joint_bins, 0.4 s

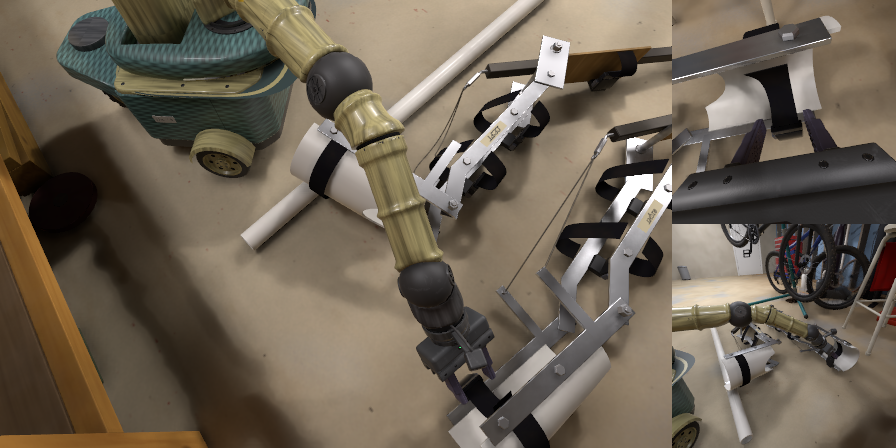R joints 44 88 -32 35 62 24 141, 572 -647 115, 44 -50 -75, -71 -70 6, 53. Torso joints 9. Camera 434 -731 871, -15 42 -89, 99 13 -11

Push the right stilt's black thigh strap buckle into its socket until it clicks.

128 128 128 128 128 128 128 60 128
